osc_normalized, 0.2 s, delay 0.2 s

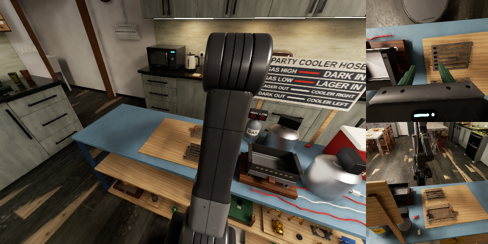R 478 -63 1007, -1 0 -100, 10 100 0, 60. Base. Camera -84 22 1517, 79 20 -58, 25 -97 0

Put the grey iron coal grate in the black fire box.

[0.097, 0.243, -0.066, 0.000, 0.000, 0.000, -0.08, 0.000, 0.000, 0.000]
